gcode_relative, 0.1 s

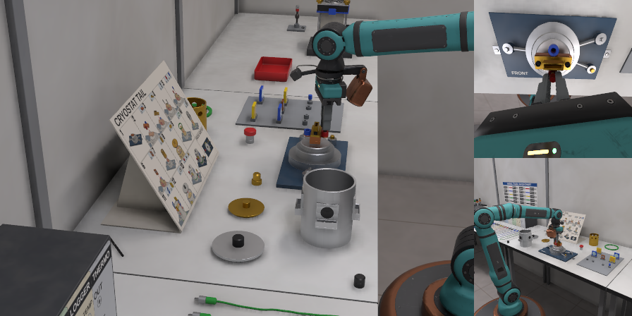R 431 -237 117, 0 -1 -100, -9 -100 1, 11. Camera 953 1374 827, -16 -89 -44, -99 17 1

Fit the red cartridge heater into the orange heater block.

G91 G1 X0.0 Y0.0 Z0.0 A0.0 B0.0 C0.0 S0.0
